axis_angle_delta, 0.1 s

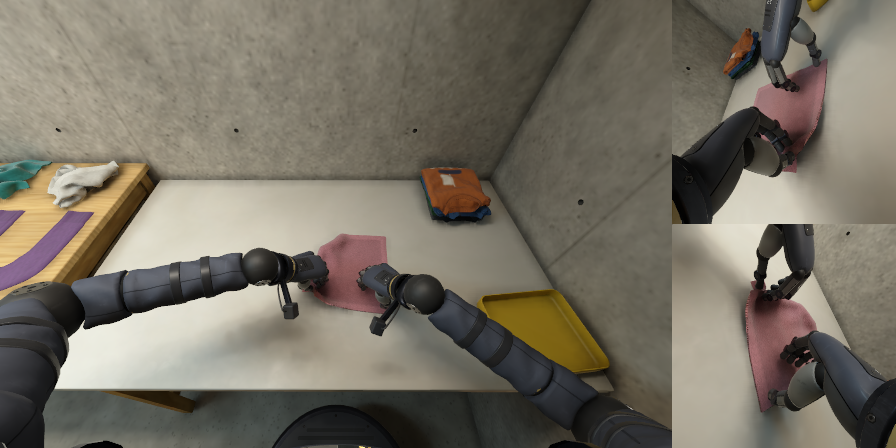R 442 -100 26, 11 -7 -99, 77 64 4, 52, tips 15 13 124, 21 80 126, 4 80 126, -12 81 122, -28 83 110. L 465 58 37, 12 3 -99, -49 87 -3, 7, tips 15 -35 124, 21 -58 125, 4 -56 125, -13 -52 121, -28 -54 109. Base. Head 0 49. Camera 128 0 668, 66 0 -75, 0 -100 0

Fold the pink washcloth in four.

right position: 0.1 0.1 -0.9; rotation: 0.39 -0.90 0.19 0.1; gripper: 5.2; thumb: 0.0 0.0 0.1; index: 0.0 0.0 0.0; middle: 0.0 0.0 0.0; ring: 0.0 0.0 0.0; little: 0.0 0.0 0.0
left position: 0.0 0.0 0.0; gripper: 0.5; thumb: 0.0 -0.2 0.0; index: 0.0 0.1 0.0; middle: 0.0 0.0 -0.1; ring: 0.0 0.0 0.0; little: 0.0 0.0 0.0
base: 0.0 0.0 0.0
